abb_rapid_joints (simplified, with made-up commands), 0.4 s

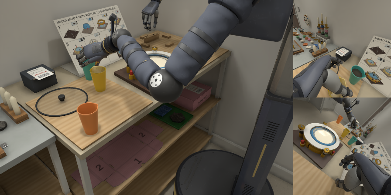R joints 60 42 -59 63 101 -75 -72, 600 -268 973, 0 0 -100, 14 99 0, 40, tips 14 19 124, 24 74 125, 6 75 125, -10 40 66, -21 39 60. L joints 24 35 -36 101 4 -55 105, 636 203 968, 51 -50 -70, -72 -69 -3, 86, tips 15 4 125, 21 -97 126, 4 -97 126, -13 -98 122, -28 -98 106. Torso joints 803. Base. Camera -28 913 1396, 41 -72 -56, -87 -49 -1
T_ROB_R: MoveAbsJ [59.8,42.4,-58.6,63.0,101.1,-75.2,-72.1], v10, fine, tool0;
T_ROB_R: g_MoveTo 40.4;
T_ROB_R: Set_thumb [14.3,19.0,123.9];
T_ROB_R: Set_index [23.7,74.2,125.4];
T_ROB_R: Set_middle [6.1,74.5,124.9];
T_ROB_R: Set_ring [-9.9,40.3,66.1];
T_ROB_R: Set_little [-21.0,38.7,60.0];
T_ROB_L: MoveAbsJ [23.9,35.2,-36.0,100.9,3.8,-55.2,104.6], v10, fine, tool0;
T_ROB_L: g_MoveTo 86.0;
T_ROB_L: Set_thumb [15.1,3.7,124.9];
T_ROB_L: Set_index [21.1,-97.2,125.7];
T_ROB_L: Set_middle [4.1,-97.5,125.5];
T_ROB_L: Set_ring [-12.9,-97.6,121.8];
T_ROB_L: Set_little [-27.6,-97.9,105.6];
Set_torso [803.0];
Set_base [0.0,0.0,0.0];

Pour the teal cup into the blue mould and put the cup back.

T_ROB_R: g_MoveTo 41.0;
T_ROB_R: Set_thumb [14.0,18.8,123.9];
T_ROB_R: Set_index [23.6,74.1,125.4];
T_ROB_R: Set_middle [6.0,74.6,124.8];
T_ROB_R: Set_ring [-9.9,40.4,66.1];
T_ROB_R: Set_little [-20.8,38.6,60.1];
T_ROB_L: MoveAbsJ [36.3,39.9,-44.6,88.0,30.4,-39.7,81.8], v150, fine, tool0;
T_ROB_L: g_MoveTo 86.5;
T_ROB_L: Set_thumb [15.9,4.0,124.6];
T_ROB_L: Set_middle [4.1,-97.6,125.5];
T_ROB_L: Set_ring [-12.9,-97.7,121.8];
T_ROB_L: Set_little [-27.5,-98.3,106.1];
